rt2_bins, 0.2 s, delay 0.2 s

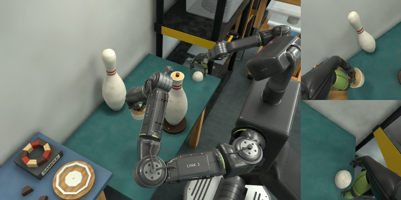R 408 -419 56, -1 0 -100, 96 -29 -1, 80, tips 15 -1 124, 24 94 125, 7 94 125, -10 40 66, -22 39 59. L 469 159 287, -1 1 -100, -100 1 1, 7, tips 15 -35 124, 24 -56 126, 7 -58 125, -10 -42 56, -22 -42 51. Base. Camera 78 777 1128, 32 -59 -74, -88 -47 -1

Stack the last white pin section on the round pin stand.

0 128 128 126 128 128 128 43 128 128 128 128 128 128 128 128 128 128 128 128 128 128 128 122 116 149 128 128 115 255 129 127 128 128 128 128 128 128 128 128 128 128 128 128 128 128 128 128
